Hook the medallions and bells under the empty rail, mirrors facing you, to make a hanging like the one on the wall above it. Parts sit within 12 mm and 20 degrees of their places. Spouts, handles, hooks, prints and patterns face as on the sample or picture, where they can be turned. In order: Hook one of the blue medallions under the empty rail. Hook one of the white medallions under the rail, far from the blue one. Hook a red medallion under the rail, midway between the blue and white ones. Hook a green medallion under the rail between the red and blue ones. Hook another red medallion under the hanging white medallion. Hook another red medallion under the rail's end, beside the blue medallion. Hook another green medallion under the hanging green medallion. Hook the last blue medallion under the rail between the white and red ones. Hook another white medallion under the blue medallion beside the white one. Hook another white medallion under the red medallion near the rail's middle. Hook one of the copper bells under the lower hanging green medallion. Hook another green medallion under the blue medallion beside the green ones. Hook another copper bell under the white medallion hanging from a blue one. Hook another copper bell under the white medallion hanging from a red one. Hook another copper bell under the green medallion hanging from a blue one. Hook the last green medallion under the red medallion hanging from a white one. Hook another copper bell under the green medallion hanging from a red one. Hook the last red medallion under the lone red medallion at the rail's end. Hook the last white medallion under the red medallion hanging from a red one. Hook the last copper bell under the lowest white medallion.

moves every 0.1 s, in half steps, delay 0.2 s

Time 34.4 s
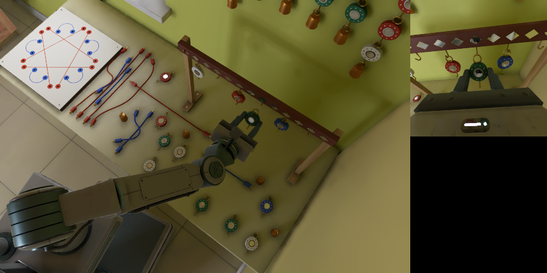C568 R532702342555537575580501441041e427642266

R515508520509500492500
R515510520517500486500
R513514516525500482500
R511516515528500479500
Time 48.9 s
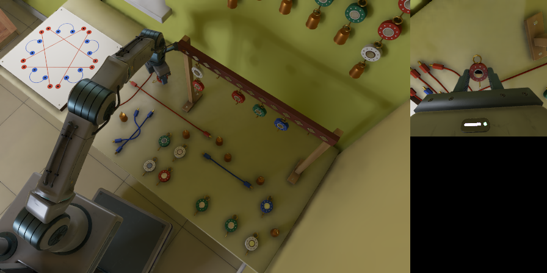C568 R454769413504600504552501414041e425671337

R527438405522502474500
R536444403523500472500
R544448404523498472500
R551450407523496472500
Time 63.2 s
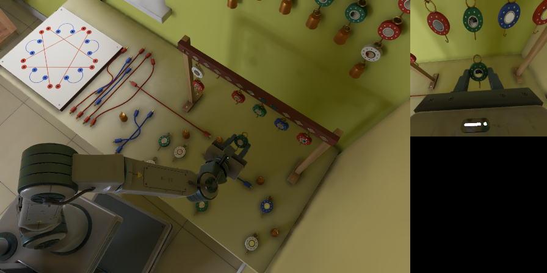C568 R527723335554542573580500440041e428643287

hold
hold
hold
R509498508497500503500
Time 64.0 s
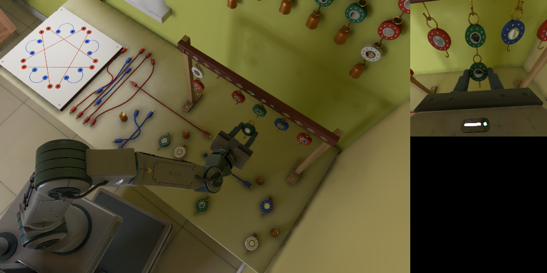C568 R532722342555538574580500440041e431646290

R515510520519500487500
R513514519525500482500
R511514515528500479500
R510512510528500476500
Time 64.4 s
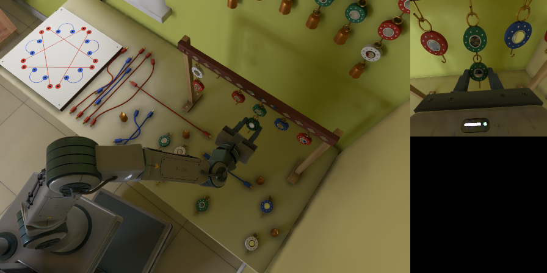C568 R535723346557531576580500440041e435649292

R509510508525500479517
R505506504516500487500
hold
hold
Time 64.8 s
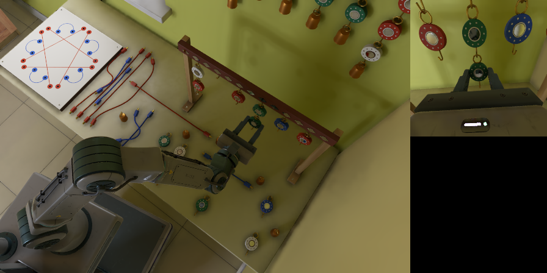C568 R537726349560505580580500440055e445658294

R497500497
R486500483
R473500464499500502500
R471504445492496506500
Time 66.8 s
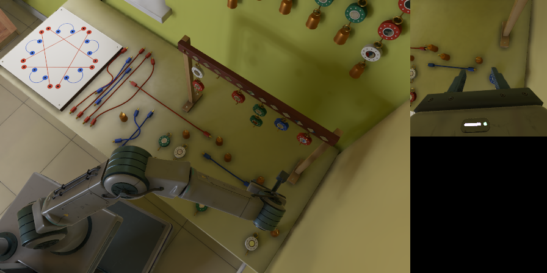C568 R546753300511592539589508456058e459673296

R521558465456498513500
R515556476465500508500
R509546486478500505500
R504526493
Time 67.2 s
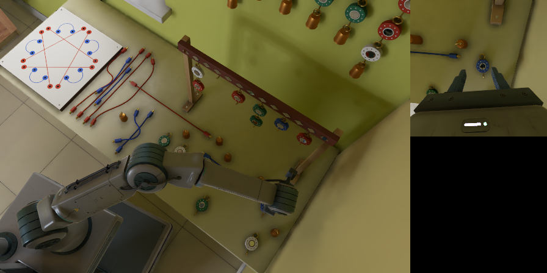C568 R550766292501600507589502455058e465689302

R501510496497500500500
hold
hold
R499522502
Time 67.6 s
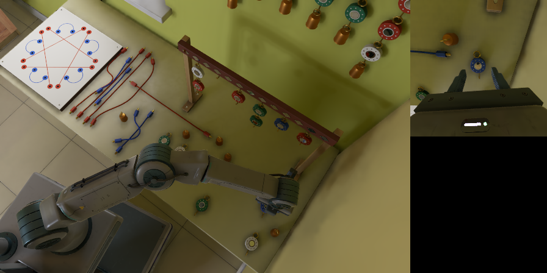C568 R551771290500600500589500454058e467692303

R497544500
R497550500
R498540499
R498524499
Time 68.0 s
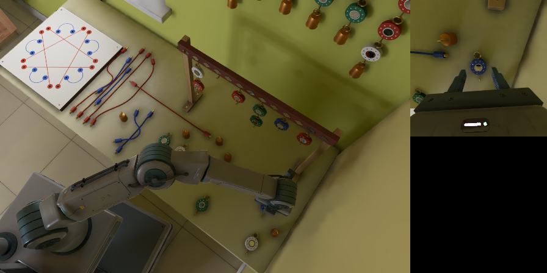C568 R551776290500600500589500455058e467695304

R500514500500498500480
hold
R500502500500500500500
hold
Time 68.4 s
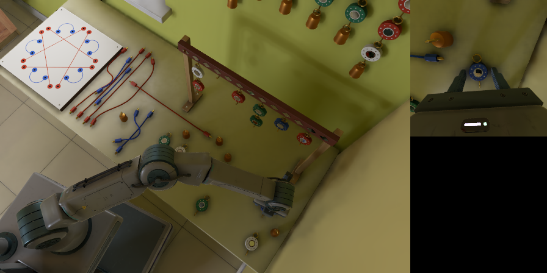C568 R551781290500600500589500455041e468697304

R500500500
R500488500500500500496
R497470503
R488446511507500498500
R478428521515500497500
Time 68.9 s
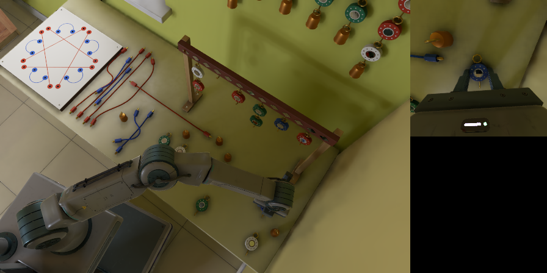C568 R551780290500600500589500455041e467695304

R465416536524502496500
R454414550531502494500
R446414556534502494500
R443416559534502494500
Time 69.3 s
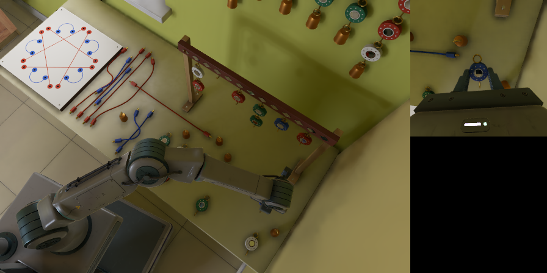C568 R545764296503599513589504455041e459678304

R442422561532502493500
R442424561533502491500
R442424564532500490500
R444424565530500489500
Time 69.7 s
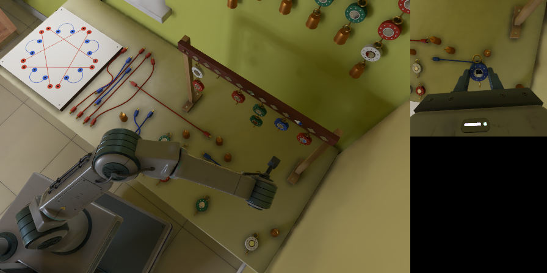C568 R533747309509593537589510455041e445660301

R443428569528502485500
R442428566527504483500
R443430569528506482500
R444430571527506480500
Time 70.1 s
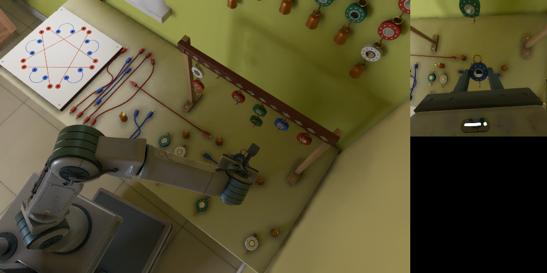C568 R520731323518581556589511456041e428645296

R446432572525508479500
R449434574526510478500
R452436580528514476500
R456440581528516476500
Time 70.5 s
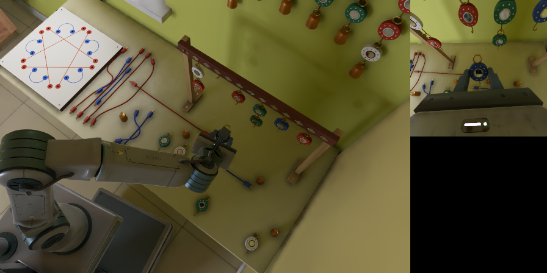C568 R509718336530567568588507454041e414638290

R466450576525516476500
R479462569522514479500
R494478555516512484500
R506490539510508490500
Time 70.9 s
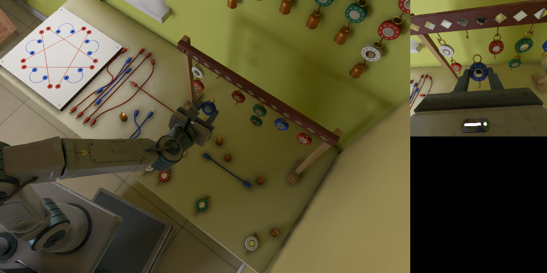C568 R500705353548545575584502445041e401633284

R508498522505504494500
hold
hold
hold
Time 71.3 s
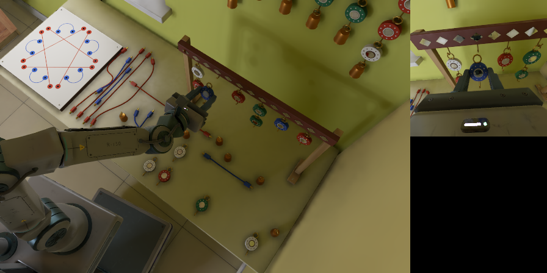C568 R500703362556535575580500440041e401634286

R511498509497498503500
R520494517493498505500
R522496521
R517500520500500500500
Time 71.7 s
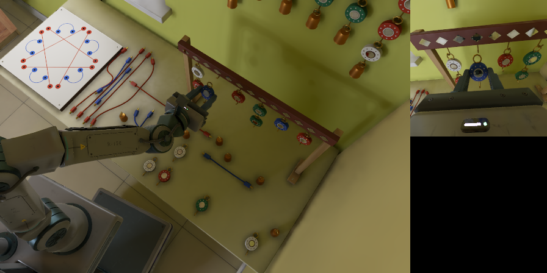C568 R501702363555536575581500441041e402634288

R515506520511500493500
R513510521519500487500
R513514516525500482500
R513516513528500479500
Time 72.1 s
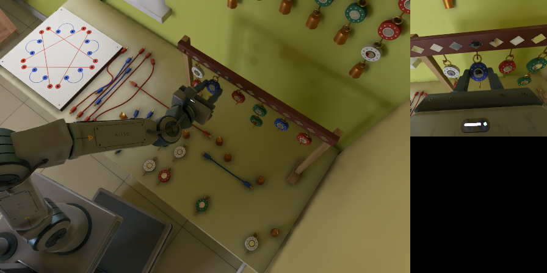C568 R504702367555535576581500441041e405635291

R511514512528500479500
R508510509525502479517
R505506504516502487500
hold
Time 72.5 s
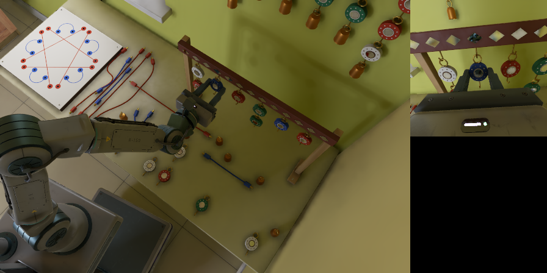C568 R507706371559509580581500441041e413641302

hold
R497498497
R486500483
R471502463
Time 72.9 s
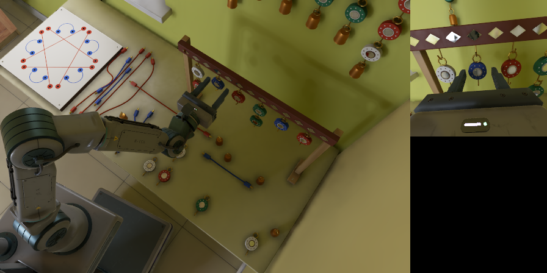C568 R507706371560503580580500440058e414642303

R454508449
R442520442
R432536441
R425548443497498500500
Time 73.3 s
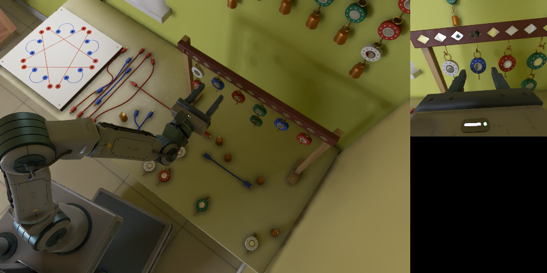C568 R500708362560503580580500440058e410639298

R429554451489488507500
R432554459480476515500
R441552464476470522500
R447550469475470526500
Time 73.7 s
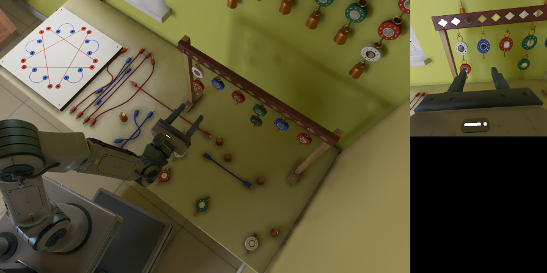C568 R485718351555509583584499445058e408637293

R451548475475470526500
R452548473474472528500
R454548475474476531500
R454548475473480532500
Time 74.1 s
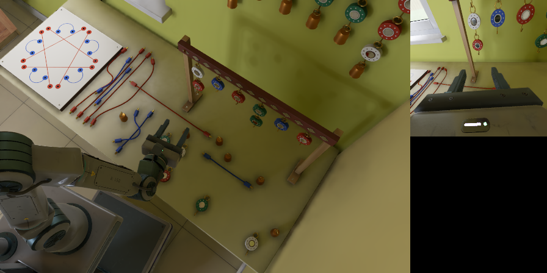C568 R474728344532533589593507464058e407635288

R452550473469482534500
R452552473465488533500
R452556476462494531500
R454556477459498528500
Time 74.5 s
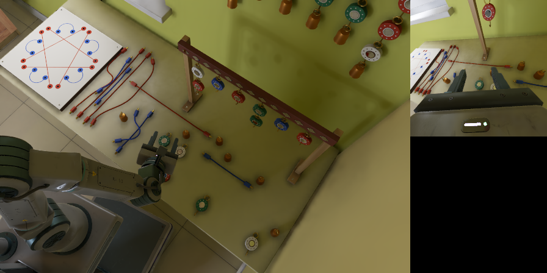C568 R464739338509556582594523474058e406635287

R459554477458504522500
R462550477455508517500
R464548481454508511500
R470546483454508506500
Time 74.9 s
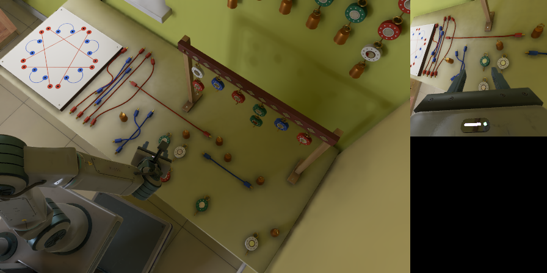C568 R454751333497579562588531464058e403635288

R476546485453508503500
R479544485455508501500
R482544487454506499500
R486542489456504497500
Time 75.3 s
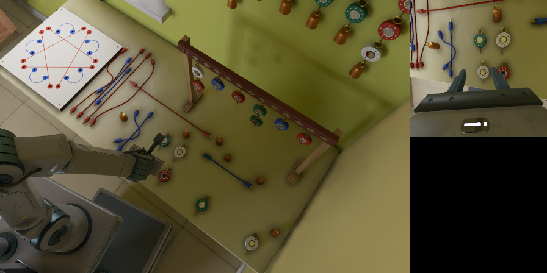C568 R449760330496593536585522452058e401635291

R491534492464502496500
R497526495474502497500e482522566
R498514496486500498500
hold
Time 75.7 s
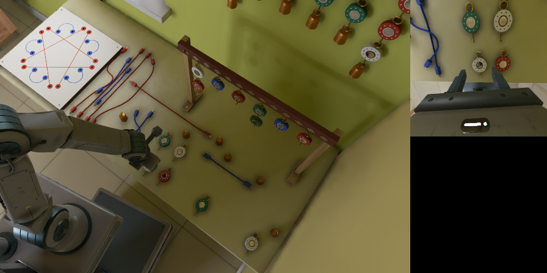C568 R446769328499600504584503445058e398640308

hold
R500500500
hold
hold
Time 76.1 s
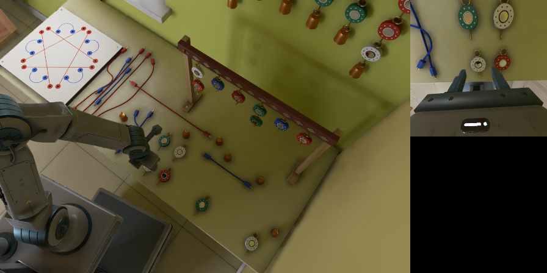C568 R446770328500600500584500445058e397640310

R500526500e507516529
R500550503e519528549
R500552503
R501540498
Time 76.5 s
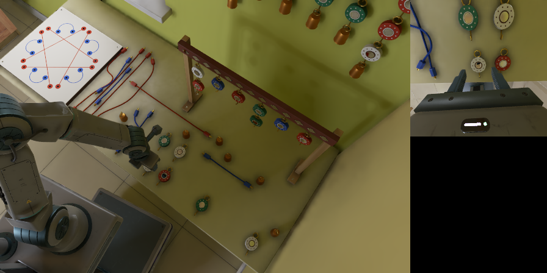C568 R445774328500600500584500445058e399643316

R500526497
R499514502500500500480
hold
R500500500
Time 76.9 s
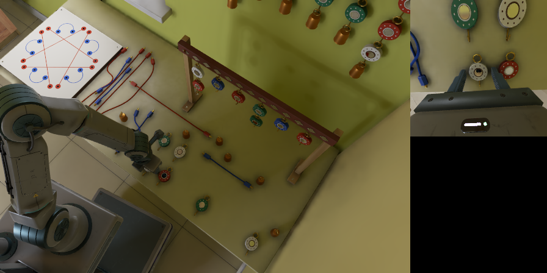C568 R446782328500600500584500445058e403647320

hold
R500498500
R500486500500500500496
R502470501501500498500
